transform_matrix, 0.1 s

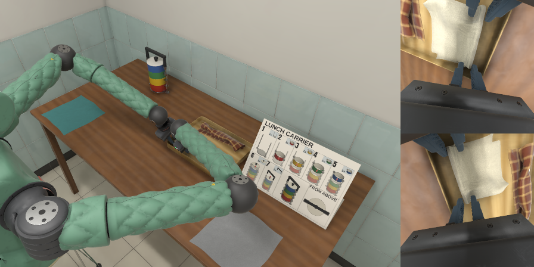R 800 -71 817, 34 12 -93, 94 -2 34, 18. L 798 33 819, 34 -5 -94, -94 -1 -34, 18. Base. Camera 13 -840 1931, 55 49 -68, 66 -75 -1
right matrix: -0.018 0.940 0.341 0.800 0.993 -0.023 0.116 -0.071 0.117 0.341 -0.933 0.817; gripper: 0.018
left matrix: -0.010 -0.941 0.338 0.798 -0.999 -0.006 -0.047 0.033 0.046 -0.339 -0.940 0.819; gripper: 0.018
base: 0.000 0.000 0.000

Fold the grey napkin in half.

right matrix: -0.015 0.948 0.317 0.794 0.993 -0.024 0.118 -0.072 0.120 0.317 -0.941 0.832
left matrix: -0.008 -0.955 0.296 0.793 -0.999 -0.007 -0.050 0.034 0.050 -0.296 -0.954 0.836
